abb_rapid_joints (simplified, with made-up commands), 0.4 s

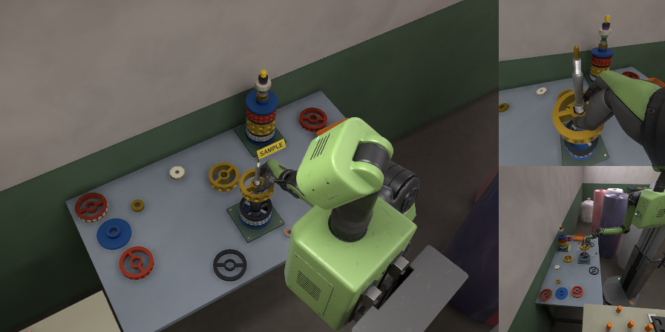R joints -11 14 107 -49 66, 476 -231 219, 39 38 -84, 69 -72 -1, 19, tips 14 24 124, 14 70 125, 6 46 62, -10 43 56. Torso joints 883. Base. Camera -140 451 1590, 40 -42 -81, -70 -71 2
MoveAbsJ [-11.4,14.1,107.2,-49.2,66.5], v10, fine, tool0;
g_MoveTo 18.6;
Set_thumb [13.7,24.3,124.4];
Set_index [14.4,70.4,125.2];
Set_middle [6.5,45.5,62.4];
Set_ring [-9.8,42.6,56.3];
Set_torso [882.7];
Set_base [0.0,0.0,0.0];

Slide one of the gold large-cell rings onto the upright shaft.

MoveAbsJ [-10.5,12.0,94.2,-36.6,64.3], v200, fine, tool0;
g_MoveTo 3.5;
Set_thumb [17.7,45.3,119.0];
Set_index [17.8,49.2,119.2];
Set_middle [6.5,45.5,62.3];
Set_ring [-9.8,42.6,56.2];
